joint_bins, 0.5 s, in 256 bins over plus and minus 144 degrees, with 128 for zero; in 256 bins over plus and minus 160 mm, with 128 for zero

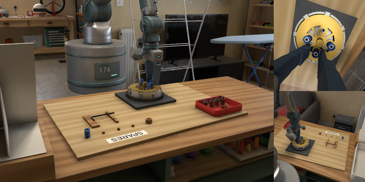R joints -8 38 122 0 20 -82, 480 67 85, 1 0 -100, -100 0 -1, 26. Torso joints 249. Base. Camera 1462 -563 431, -82 47 -32, 49 87 1

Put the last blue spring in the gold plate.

128 126 128 128 130 128 74 128 128 128 128
